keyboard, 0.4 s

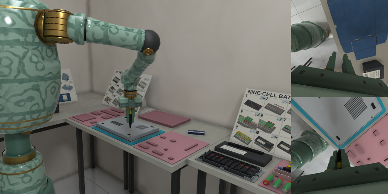R -72 387 1168, 0 100 2, 97 0 26, 12. L -760 307 1357, 0 100 1, -25 -1 97, 22. Base. Camera 506, 0 22 97, 100 -1 0

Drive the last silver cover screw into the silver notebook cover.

R> d2 f1 s1 e48 x12
